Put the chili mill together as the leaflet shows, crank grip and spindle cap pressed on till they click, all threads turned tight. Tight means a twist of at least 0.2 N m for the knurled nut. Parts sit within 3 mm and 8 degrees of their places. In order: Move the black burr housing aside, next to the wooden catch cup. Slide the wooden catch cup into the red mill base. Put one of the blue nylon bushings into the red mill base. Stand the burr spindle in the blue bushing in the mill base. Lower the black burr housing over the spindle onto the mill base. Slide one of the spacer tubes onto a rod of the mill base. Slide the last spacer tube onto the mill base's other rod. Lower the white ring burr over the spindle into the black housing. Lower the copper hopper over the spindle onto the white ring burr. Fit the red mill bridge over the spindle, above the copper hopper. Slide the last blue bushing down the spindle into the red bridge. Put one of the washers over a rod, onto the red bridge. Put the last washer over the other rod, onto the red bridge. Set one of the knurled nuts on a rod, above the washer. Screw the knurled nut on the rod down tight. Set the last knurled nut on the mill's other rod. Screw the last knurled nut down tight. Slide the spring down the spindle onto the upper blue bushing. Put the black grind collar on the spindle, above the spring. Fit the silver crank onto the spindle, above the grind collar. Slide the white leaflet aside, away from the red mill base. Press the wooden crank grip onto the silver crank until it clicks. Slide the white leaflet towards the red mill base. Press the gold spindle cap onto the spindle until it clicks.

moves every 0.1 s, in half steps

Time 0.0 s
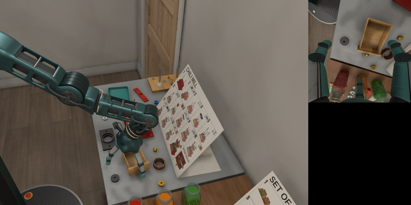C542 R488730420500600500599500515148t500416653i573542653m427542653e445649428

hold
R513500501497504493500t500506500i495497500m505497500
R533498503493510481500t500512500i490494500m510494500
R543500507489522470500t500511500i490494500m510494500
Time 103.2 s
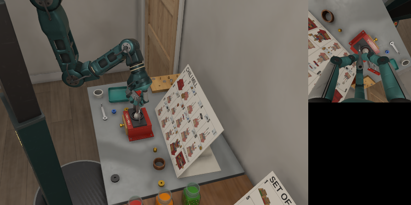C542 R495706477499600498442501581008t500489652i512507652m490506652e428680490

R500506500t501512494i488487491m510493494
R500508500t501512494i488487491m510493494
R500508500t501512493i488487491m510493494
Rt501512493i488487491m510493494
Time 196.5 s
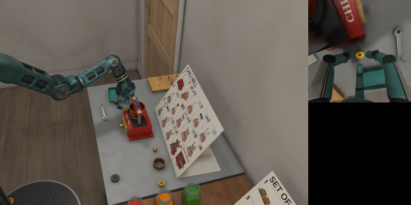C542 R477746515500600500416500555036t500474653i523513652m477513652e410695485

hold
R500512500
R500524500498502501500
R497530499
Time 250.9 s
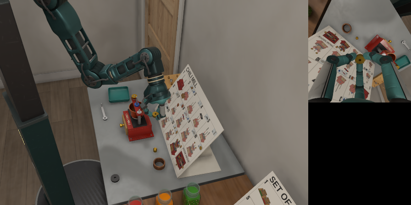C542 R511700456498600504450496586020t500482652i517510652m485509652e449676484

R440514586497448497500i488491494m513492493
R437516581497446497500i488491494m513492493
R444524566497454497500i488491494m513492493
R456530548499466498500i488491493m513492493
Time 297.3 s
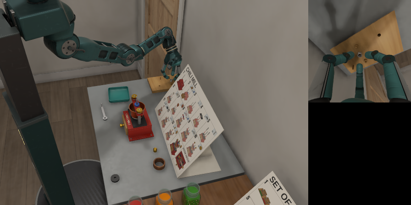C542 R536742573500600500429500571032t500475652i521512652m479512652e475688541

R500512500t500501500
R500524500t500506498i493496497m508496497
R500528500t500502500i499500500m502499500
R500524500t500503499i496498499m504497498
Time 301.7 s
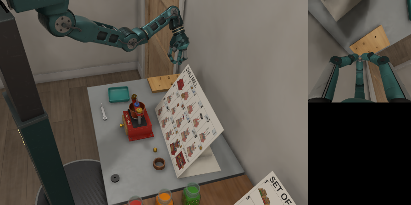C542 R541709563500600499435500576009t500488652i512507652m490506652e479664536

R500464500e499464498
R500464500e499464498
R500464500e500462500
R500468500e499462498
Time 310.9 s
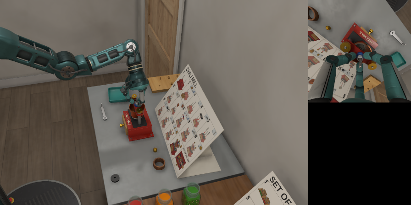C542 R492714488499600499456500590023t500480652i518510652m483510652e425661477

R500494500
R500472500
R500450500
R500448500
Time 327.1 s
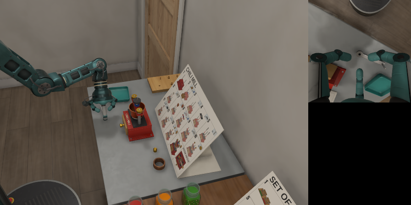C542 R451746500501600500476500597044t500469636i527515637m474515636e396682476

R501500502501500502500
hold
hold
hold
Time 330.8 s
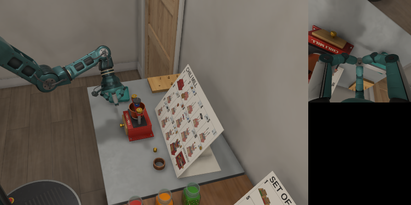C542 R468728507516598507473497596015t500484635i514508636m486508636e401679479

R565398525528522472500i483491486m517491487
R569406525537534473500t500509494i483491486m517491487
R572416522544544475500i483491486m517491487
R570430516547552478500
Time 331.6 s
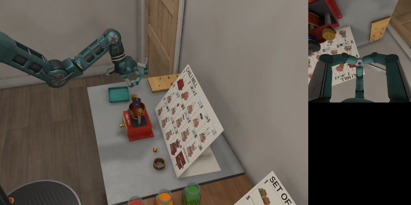C542 R497698513561572532532440574015t500485635i514508636m486508636e413671478

R548474480542562499500
R541482474542564504500t500508495i483491486m517492487
R537486469541564506500i483491486m517492487
R530492465540564509500i483491486m517492487
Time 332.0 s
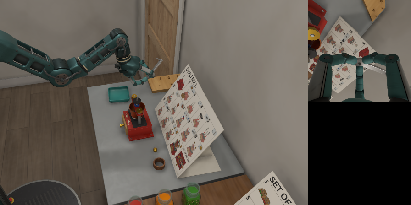C542 R506695507572566522559426530015t500485635i514508636m486508636e418668475

R523496464537566514500i482491486m517492487
R516502462536566516500i482491486m517492487
R509506460533564520500i482492485m517492486
R502512461533564524500i482492485m517492486
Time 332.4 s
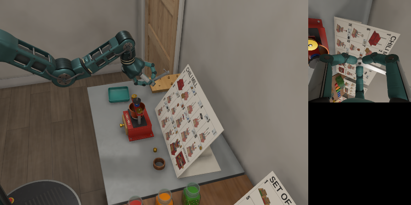C542 R509696498569572504571433479015t500485635i514508636m486508636e423665472

R495512463531564527500i482492485m518492486
R487514466530562529500i482492485m518492486
R482514468527562533500i482492485m518492486
R475514473526562535500i482492485m518492486
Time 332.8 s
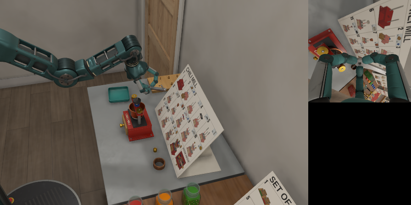C542 R506699491549587493563459434015t500485635i514508636m486508636e427662468

R469514480525560538500i482492485m518492486
R464510484524558542500i482492485m518492486
R459508488523556545500i482492485m518492486
R460506491520552542500i482492485m518492486
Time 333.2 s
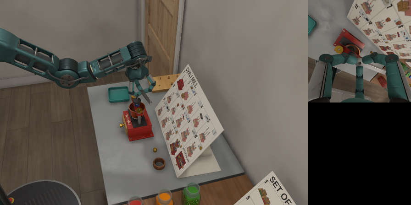C542 R497702488517598495536489408015t500485635i514508636m486508636e430660463

R464508496516544537500i482492485m518492486
R477518500512528526500i482492485m518492486
R487526500505512513500i482492485m518492486
R496520500501504504500i482492485m518492486
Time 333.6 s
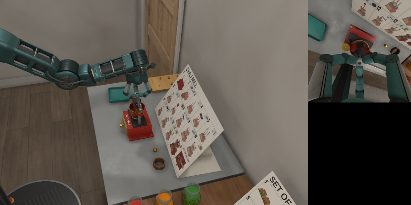C542 R492706488500600500520500402015t500485635i514508636m486508636e431659461

Ri482492485m518492486
Ri482492485m518492486
Rt500508496i482492485m518493486
Ri481492485m518493486
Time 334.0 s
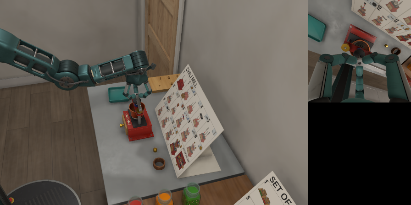C542 R492707488500600500520500402015t500485635i514508636m486508636e431660460

Ri481492485m518493486
Ri481493484m518493485
Ri481493484m518493485
Ri481493484m518493485
Ri481493484m518493485
Ri481493484m518493485
R501502502498500501500i481493484m519493485
R501504504496500500500i481493484m519493485
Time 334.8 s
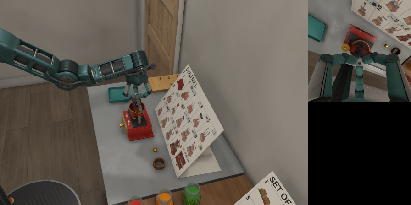C542 R492707488500600499520499402015t500485636i514508636m486508636e431659461

R500506504i481493484m519493485
R499508503i481493484m519493485
R500508500i481493484m519493485
R499506498i481493484m519493485
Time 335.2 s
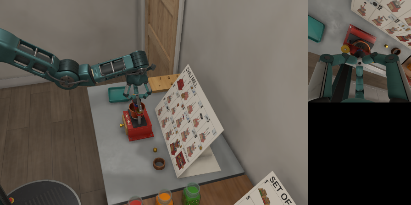C542 R492708488501600498520498402015t500485636i514508636m486508636e431660461

R500506500i481493484m519493485
R500502500i481493484m519493485
Rt500507496i481493484m519493485
Ri481493484m519493485
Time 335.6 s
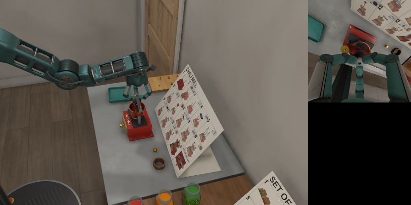C542 R492709488501600498520498402015t500485636i514508636m486508636e431660461

Ri481493484m519493485
Ri481493484m519493485
Ri481493484m519493485
Ri481493484m519493485
Ri481493484m519493485
Ri481493484m519493485
R500500500498500501500i480493484m519493485
R500502500i480493484m519493485
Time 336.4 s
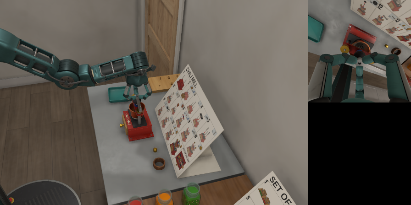C542 R492709488500600497520497402015t500485636i514508636m486508636e431660461

R500504500496500501500i481493484m519493485
R500506500i481493484m519493485
R500506500499500503500i480493484m519493485
R500508500i480493484m519493485
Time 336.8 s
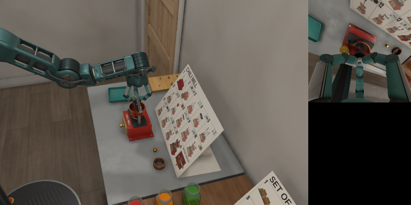C542 R492711488499600496520496402015t500485636i514508636m486508636e431659462

R500506500t500506496i481493484m519493485
R498504501i480493483m519494485
Ri480493484m519493485
Ri481493484m519493485
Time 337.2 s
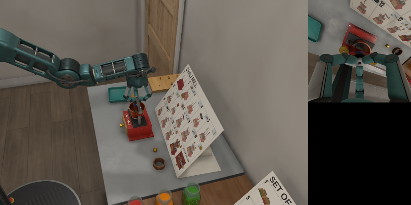C542 R492712488499600496520496402015t500485635i514508636m486508636e431659462

Rt500506497i481493484m519494485
Ri480493484m519494485
Ri480493484m519493485
Ri480493484m519493485
Ri481494484m519494485
Ri481494484m519494485
Ri480493484m519494485
R500500500i480493484m519494485
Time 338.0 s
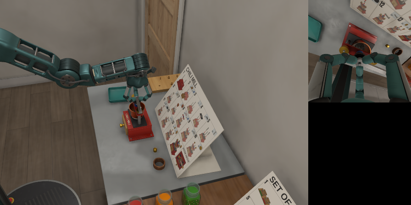C542 R492712488499600496520496402015t500485636i514508636m486508636e431659462

R500504500498498501500i480494484m519494485
R500508500498496501500i481494484m519494485
R498508501498492501500i481494484m519494485
R500502500500488500500i480494484m519494485
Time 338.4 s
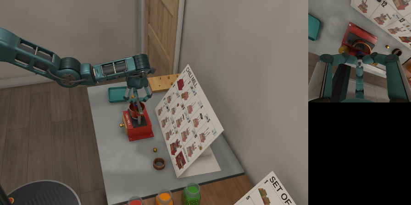C542 R492713488498600495524496403015t500485636i514508636m486508636e432658462

Ri480494484m519494485
Ri481494484m519494485
Ri481494484m519494485
Ri480494484m519494485
Ri480494484m519494485
Ri480494484m519494485
Rt500505497i480494484m519494485
Ri480494484m519494485
Ri480494484m519494485
Ri480494484m519494485
Rt500504498i485494489m515494489
Rt500501500i494498497m506498497
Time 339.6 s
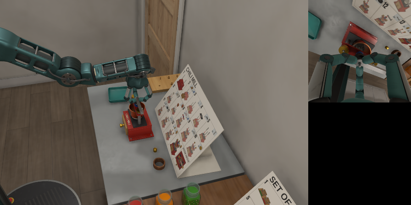C542 R492713488498600495527496404015t500484636i514508636m486508636e432657462

Rt500499500i501500500m499500500
Rt500498500
Rt500498500i502501500m498501500
Rt500498500i502501500m498501500
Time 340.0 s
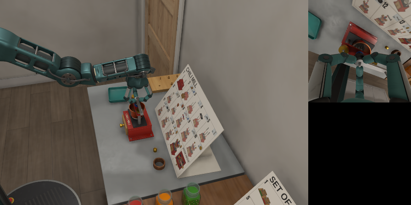C542 R492713488498600495527496404019t500482636i515509637m484509637e432657462

Rt500495500i505503500m495503500
Rt500493501i506503500m495503500
hold
hold
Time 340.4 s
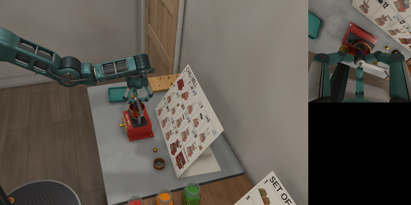C542 R492713488498600495527496404032t500476637i521512637m479512637e432657462

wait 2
R500498500t500501500
R500488500
R500476500
R500470500
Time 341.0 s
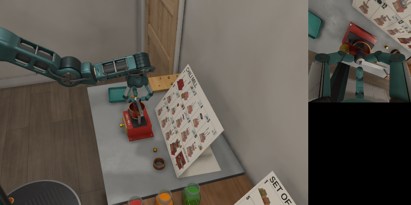C542 R492710488499600495526496404032t500476637i521512637m479512637e433657462

R498474501
R498486501
R500496500
hold
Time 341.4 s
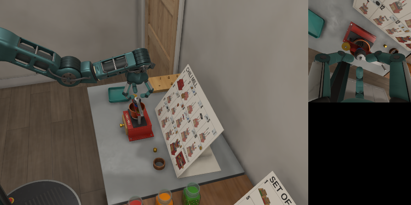C542 R492707488498600495527496404032t500476637i521512637m479512637e433657462

hold
Rt500497502i502501502m498501502
Rt500486510i512507511m487507511
Rt500467516i531518517m468518517
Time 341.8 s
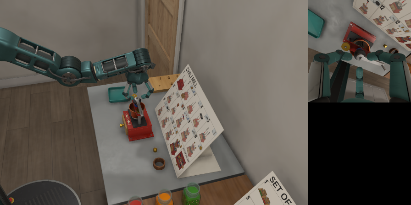C542 R492707488498600495527496404049t500467644i529517644m472516644e433657462

Rt500452513i542524513m458524513
Rt500460505i537522504m463522504
Rt500475500i523513499m477513499
Rt500488498
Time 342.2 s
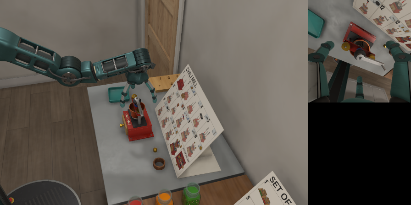C542 R492707488498600495527496404147t500420653i571541653m429541653e433657462

Rt500494499i504502499
hold
R507486497500494496500t500510500i496497500m505497500
R522464492499486485500t500514500i490494500m510494500
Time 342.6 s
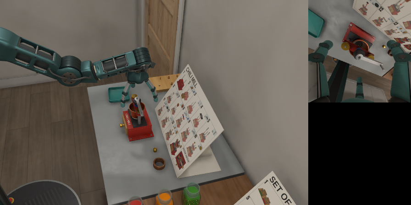C542 R493705488501600495530495405143t500422653i570540653m431540653e433656462

R542448480496476472500i490494500
R559448469493464460500t500507499i491495499m509495499
R568450466491454452500t500505500i491495500m509495500
R568454466487450449500t500504500i490494500m509495500
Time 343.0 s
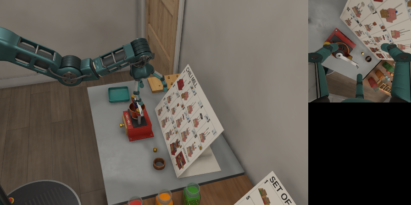C542 R507694481533594495551478417116t500433653i557533653m443533653e434655461

R562454471486448452500t500505500i490494500m510494500
R556454473482446453500t500506500i490494500m510494500
R550452475479444455500t500508500i490494500m510494500
R543454478478444457500t500508500i490494500m510494500
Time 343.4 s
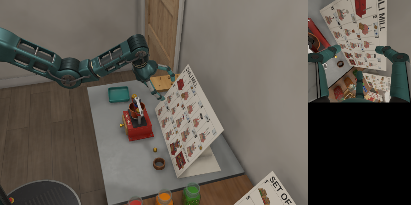C542 R519683476564577504567448447092t500441653i545526653m455526653e434655458

R535456480476444460500t500508500i490494500m510494500
R527458481473444463500t500508500i490494500m510494500
R518460485470442466500t500508500i496497500m504497500
R510462486467442470500t500511500i496498500m505497500
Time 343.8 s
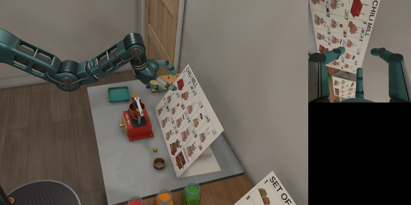C542 R525674472577561521563424489071t500451653i535520653m464521653e434656455

R503468484463442471500t500512500
R496474484463442475500t500504499i491495498m508495498
R487480483462442478500t500501500i499499500m501500500
R482484479460442483500t500503499i498499499m502499499
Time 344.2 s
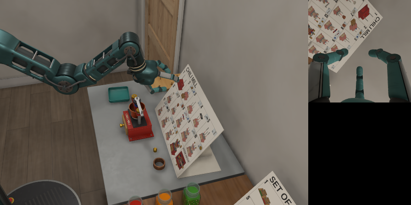C542 R523668469574555538543417535059t500458652i531518652m469518652e433658452

R476492475456442486500t500503501i503502501m497502501
R470496471455442489500t500502500
R463502465455444493500
R459506460452444499500
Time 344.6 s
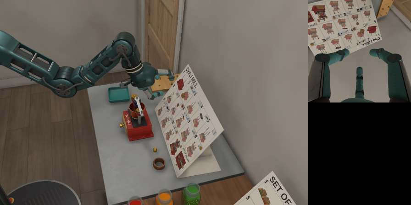C542 R516668462559565547514433573060t500461652i533519653m467519653e432659449

R455510453452446503500
R450510446452448507500
R445512439450448510500
R443512434452448514500
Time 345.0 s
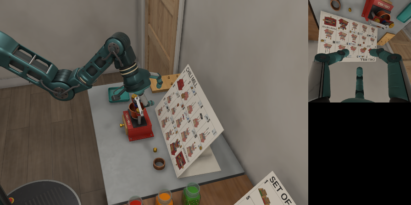C542 R505671449538584539484464592060t500461652i533519653m467519653e431660446

R441510428451452518500
R437508423451454523500
R436506421453456524500
R436504421457458527500
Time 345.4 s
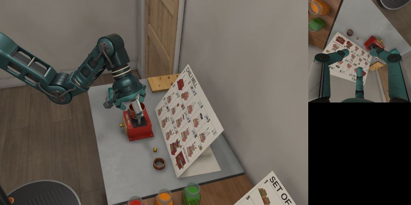C542 R491673432514598516456491589060t500461652i533519653m467519653e430662444

R446504435462466525500
R461508453473478519500
R477510472485488512500
R491504488494494507500
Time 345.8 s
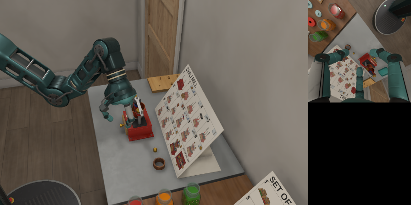C542 R483674422500600500444500583060t500461652i533519653m467519653e427664442

hold
R500500500
hold
B501500497
B505500487
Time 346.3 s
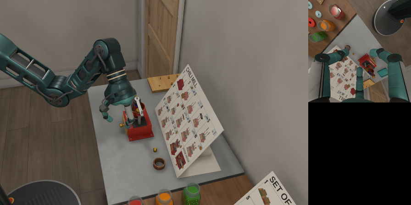C542 R483674422500600500444500583060t500461652i533519653m467519653e428664442

B510500472
B514499457
R504502499 B518499445
B522499437
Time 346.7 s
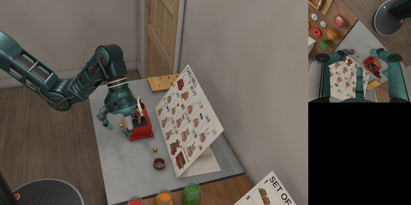C542 R485674409500600500454500589060t500461652i533519653m467519653e432664436

R501500497 B525498431
B526498426
B526498426
B524498430
